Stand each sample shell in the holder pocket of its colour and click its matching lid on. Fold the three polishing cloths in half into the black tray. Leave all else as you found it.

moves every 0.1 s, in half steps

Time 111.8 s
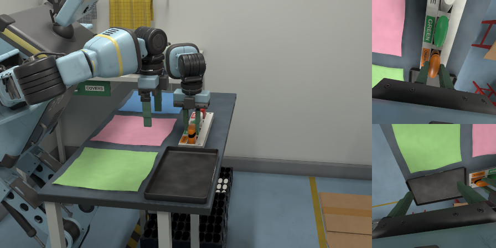C522 R470616548499600500517500599110e411572500 L498644594500600500598500479025e467597664

L500510500
L500508500
L500508500
L500508500
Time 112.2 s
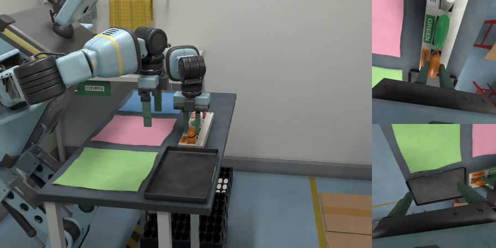C522 R470616548499600500517500599110e411572500 L498646593500600500598500479025e467598664

L500506500
L500506500
L500508500
L500508500
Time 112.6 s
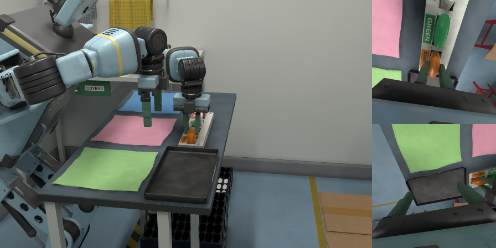C522 R470616548499600500517500599110e411572500 L498647593500600500598500479025e467599664

L500500500
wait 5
L500500500500500500504
L500506500
L500510500
